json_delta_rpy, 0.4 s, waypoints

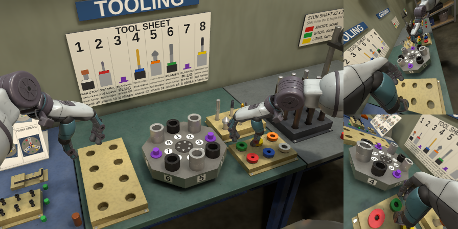R 736 -216 70, 1 0 -100, 83 56 1, 45, tips 22 25 153, 34 91 155, 9 91 154. L 727 332 245, 1 0 -100, -52 85 -1, 56, tips 21 -20 153, 34 -96 155, 9 -96 155. Base. Camera 64 318 766, 77 -29 -57, -37 -93 -4

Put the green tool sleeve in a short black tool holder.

{"right": {"position": {"x": 0.7, "y": -0.8, "z": -0.9}, "rotation": {"roll": 0.0, "pitch": 0.1, "yaw": 0.0}, "thumb": {"thumb_x": 0.0, "thumb_y": -0.5, "thumb_z": 0.1}, "index": {"index_x": 0.0, "index_y": -0.2, "index_z": -0.3}, "middle": {"middle_x": 0.5, "middle_y": 0.0, "middle_z": 0.1}}, "left": {"position": {"x": 0.5, "y": 0.7, "z": 2.5}, "rotation": {"roll": 0.2, "pitch": 0.5, "yaw": 0.1}, "thumb": {"thumb_x": -0.1, "thumb_y": -0.3, "thumb_z": 0.0}, "index": {"index_x": 0.0, "index_y": 0.2, "index_z": 0.0}, "middle": {"middle_x": 0.0, "middle_y": -0.7, "middle_z": 0.0}}, "base": {"forward": 0.1, "left": 0.0, "turn_left": 0.0}}
